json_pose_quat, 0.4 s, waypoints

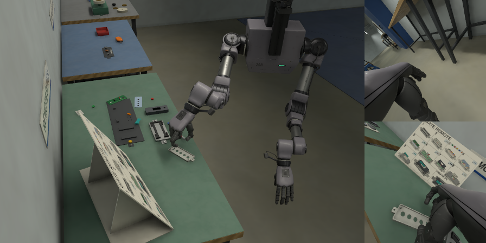R 710 -429 849, 7 -2 -100, 70 -71 7, 32, tips 15 14 110, 24 78 111, 5 43 74, -11 40 66, -27 38 59. L 623 26 518, 0 0 -100, -100 -1 0, 96, tips 15 12 123, 26 -105 124, 5 -106 125, -16 -106 122, -40 -102 103. Base. Camera 1743 -323 1673, -82 -8 -57, -10 99 0
{"right": {"position": [0.710, -0.429, 0.849], "rotation": [0.025, 0.924, 0.379, 0.030], "gripper": 0.032, "thumb": [0.015, 0.014, 0.110], "index": [0.024, 0.078, 0.111], "middle": [0.005, 0.043, 0.074], "ring": [-0.011, 0.040, 0.066], "little": [-0.027, 0.038, 0.059]}, "left": {"position": [0.623, 0.026, 0.518], "rotation": [0.001, -0.709, 0.705, 0.000], "gripper": 0.096, "thumb": [0.015, 0.012, 0.123], "index": [0.026, -0.105, 0.124], "middle": [0.005, -0.106, 0.125], "ring": [-0.016, -0.106, 0.122], "little": [-0.040, -0.102, 0.103]}, "base": [0.000, 0.000, 0.000]}

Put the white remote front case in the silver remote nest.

{"right": {"position": [0.717, -0.431, 0.799], "rotation": [0.002, 0.924, 0.382, 0.001], "index": [0.023, 0.078, 0.111], "middle": [0.005, 0.043, 0.075], "little": [-0.027, 0.038, 0.060]}, "left": {"position": [0.623, 0.027, 0.517], "rotation": [0.000, -0.709, 0.705, 0.000]}}
